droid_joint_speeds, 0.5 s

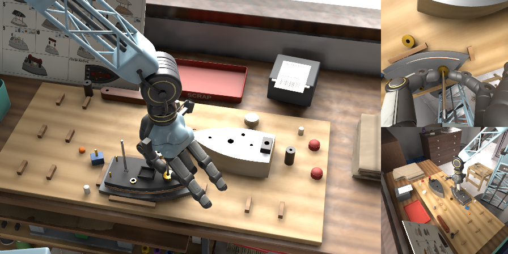R joints -1 45 -47 123 55 37 47, 478 -330 63, -3 -3 -100, -67 -74 4, 16, tips 0 -21 158, 30 126 155, 0 18 162, -30 129 153. Torso joints 520. Base. Camera -401 -324 1088, 71 -5 -71, -8 -100 -2

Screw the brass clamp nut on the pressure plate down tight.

[0.35, -0.21, 0.44, 0.04, -0.36, -0.30, -1.51, 0.89, 0.000, 0.000, 0.000, 0.000, 0.000, 0.000, 0.000, 0.000, 0.000, 0.000, 0.000, 0.000, -0.001, 0.000, 0.000, 0.000]
